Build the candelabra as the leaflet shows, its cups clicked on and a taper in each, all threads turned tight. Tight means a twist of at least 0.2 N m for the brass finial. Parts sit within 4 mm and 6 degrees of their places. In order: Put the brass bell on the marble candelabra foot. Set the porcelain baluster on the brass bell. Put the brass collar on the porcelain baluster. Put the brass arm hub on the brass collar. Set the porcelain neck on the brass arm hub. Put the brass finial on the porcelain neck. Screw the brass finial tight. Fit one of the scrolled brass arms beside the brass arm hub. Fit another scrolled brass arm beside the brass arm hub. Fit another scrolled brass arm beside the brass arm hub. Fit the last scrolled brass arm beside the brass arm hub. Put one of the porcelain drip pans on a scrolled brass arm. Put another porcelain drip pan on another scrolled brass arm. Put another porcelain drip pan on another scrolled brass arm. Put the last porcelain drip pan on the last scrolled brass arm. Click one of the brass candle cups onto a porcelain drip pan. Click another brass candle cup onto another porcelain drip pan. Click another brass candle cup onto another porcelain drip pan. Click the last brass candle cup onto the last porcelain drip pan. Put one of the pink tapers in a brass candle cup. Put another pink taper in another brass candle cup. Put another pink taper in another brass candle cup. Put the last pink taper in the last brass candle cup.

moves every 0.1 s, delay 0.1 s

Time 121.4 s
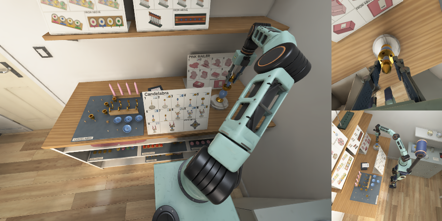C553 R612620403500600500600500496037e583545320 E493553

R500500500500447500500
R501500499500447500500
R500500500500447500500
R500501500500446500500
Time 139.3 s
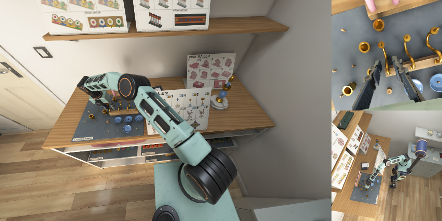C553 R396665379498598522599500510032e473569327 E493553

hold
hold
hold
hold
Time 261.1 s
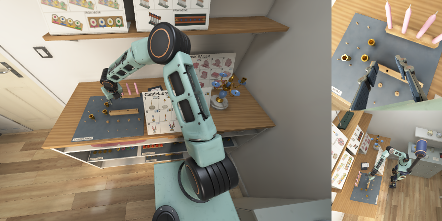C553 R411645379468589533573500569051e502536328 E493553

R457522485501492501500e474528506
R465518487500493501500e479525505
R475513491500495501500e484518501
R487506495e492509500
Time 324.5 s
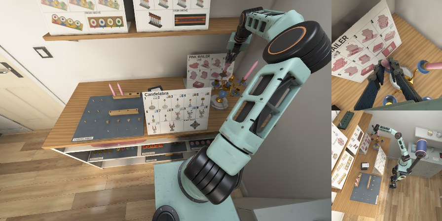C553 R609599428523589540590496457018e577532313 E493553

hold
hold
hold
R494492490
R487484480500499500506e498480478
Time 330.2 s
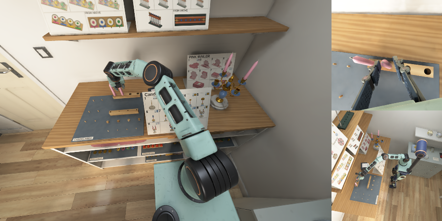C553 R409652420477587544589500546037e494567340 E493553

hold
hold
hold
hold
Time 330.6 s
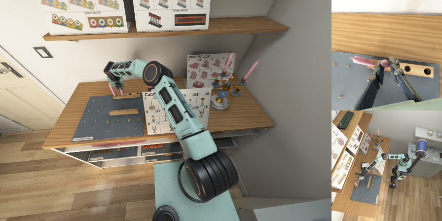C553 R409652420477587544589500546016e494567340 E493553

hold
hold
R500492500
R500482500
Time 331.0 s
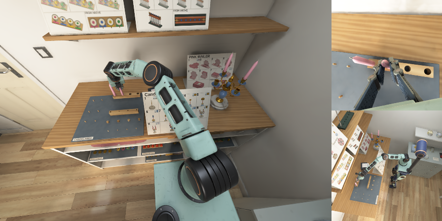C553 R409652420477587544589500546015e494567340 E493553

R501472499
R505468499500501500500
R521470498500503500500e522473499
R538475496500505500500e535465499
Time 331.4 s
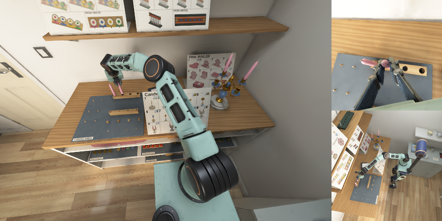C553 R411639419477586545589500545015e496561339 E493553

R547480495500505501500
R549482494499506500500
R550484494499507500500
R551484494499507500500
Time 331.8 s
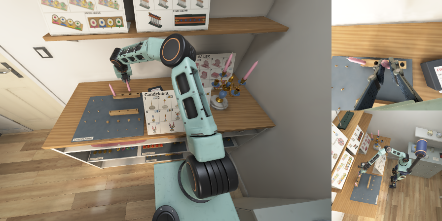C553 R431631417480586547593501537015e511545336 E493553

R552483494499507500500e534472485
R552483494499507499500e532475484
R551484494499507499500e529476482
R550483494500507500500e528477479
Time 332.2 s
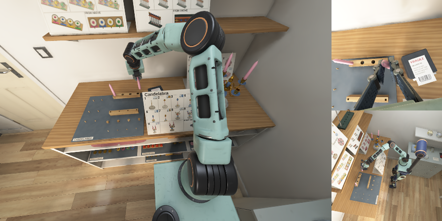C553 R454623414485586549596501527015e525531329 E493553

R552483494500507500500
R550483494499506500500
R550483495499507500500
R551483495500507500500
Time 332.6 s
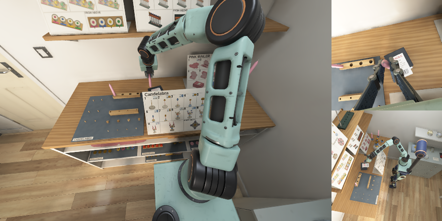C553 R476616411490586550599502517015e537521319 E493553

R551483494500507500500
R551483494500507500500e520486475
R550484494500507500500e519488476
R551484494499506500500
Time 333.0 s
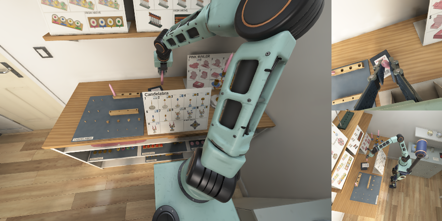C553 R499608408495585552600502506015e546513307 E493553

R551483494499506499500
R552483495500507499500
R551483495500507500500
R550483494500507500500e510494477
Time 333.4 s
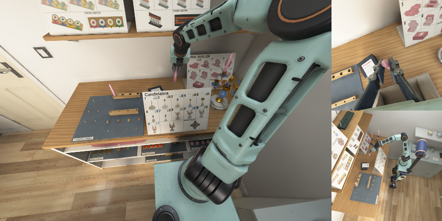C553 R521601406500586552600502496015e551509295 E493553

R552484493500508500500e509495478
R552485493500508500500e506495480
R551485492500509499500e504496482
R551485492500510499500e502496483
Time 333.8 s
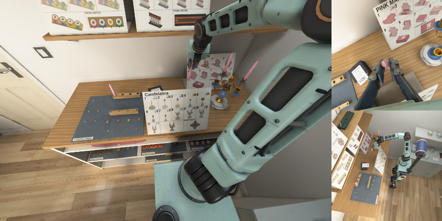C553 R544594402505585552599503485015e555506285 E493553

R553486491500511500500
R551488490500511500500
R551490488500511499500
R550493486500511500500
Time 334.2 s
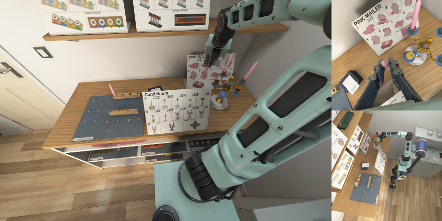C553 R566588398514585550595503469015e556505279 E493553

R551496483501510500500e504499489
R551498481501509499500
R550501479500509499500
R548503478500509500500
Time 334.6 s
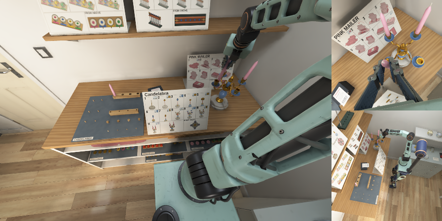C553 R589587390521585548589503455015e557504274 E493553

R549504476500508500500
R546505476500507500500
R538505480500506499500e509502493
R527503486500505499500
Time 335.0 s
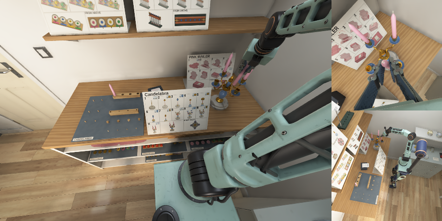C553 R609589380526585546584503445015e559504270 E493553

R514501493
hold
hold
hold
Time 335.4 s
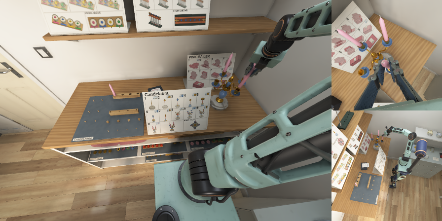C553 R615589377528585545582503443015e561505268 E493553

R499506499
R499512497499500501500
R500511498
R500508499
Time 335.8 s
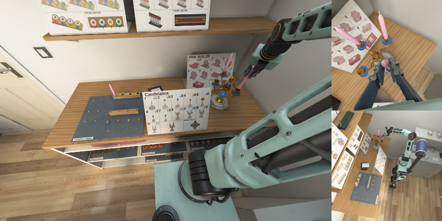C553 R614592376528585544582503443015e562505269 E493553

R500507500
R500506500
R500504500
hold
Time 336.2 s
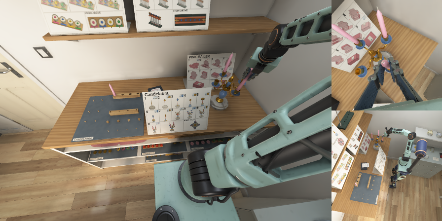C553 R614595376528585544582503443015e563505269 E493553

hold
hold
R500506500
R500511501
R500510501
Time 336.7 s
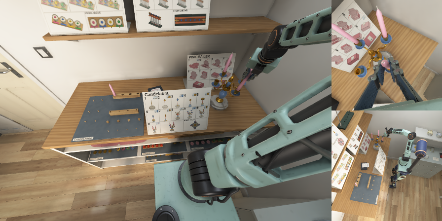C553 R614596376528585544582503443015e563506270 E493553

R499505501500500500516
R499502500
R500501499
hold
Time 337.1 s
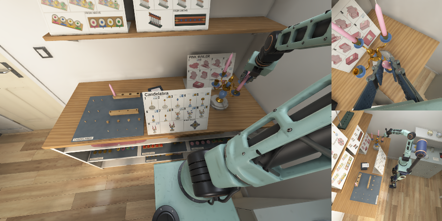C553 R614599377528585544582503443026e564506271 E493553

R500500500
hold
hold
hold
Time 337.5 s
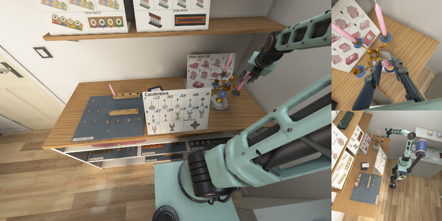C553 R614599377528585544582503443031e564506271 E493553

R494492490
R484484481500499500506
R469483482500496500500
R458489489499493501500e462490489
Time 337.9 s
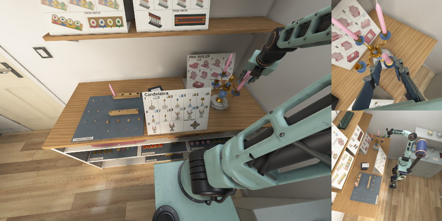C553 R609595371527585545583503444037e558503268 E493553

R460497497498492501500
R466500500498493501500
R468501502498493501500e480498502
R467501503498493501500e493499496
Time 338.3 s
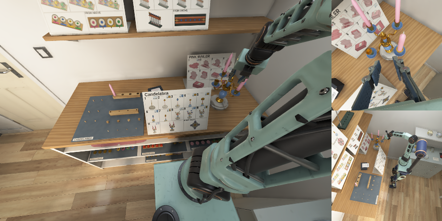C553 R593594370522586545588502453037e542500265 E493553

R460502503498491502500
R454501503498490501500
R448500504498489501500
R444502505497488501500
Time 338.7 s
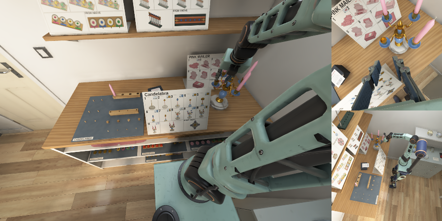C553 R575594372515588545594502465037e542500262 E493553

R444502505497488501500
R445502504497488501500e496500503
R443502504498488501500e492499506
R444503505498488501500e489499508
